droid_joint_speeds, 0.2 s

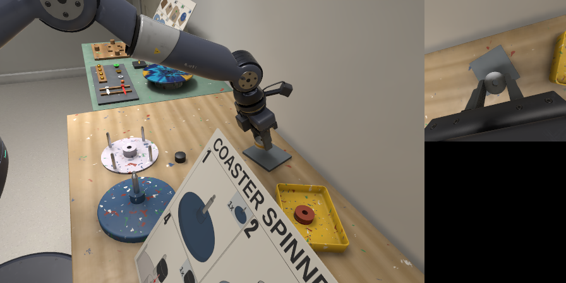R joints 7 70 39 5 47 -13, 786 -77 65, 41 2 -91, 5 -100 1, 39. Torso joints 547. Base. Camera 408 -563 496, 34 72 -60, 92 -39 6

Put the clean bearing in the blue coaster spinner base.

[0.16, -0.67, 1.14, 0.35, -0.39, -0.75, 0.73, 0.000, 0.000, 0.000, 0.00]
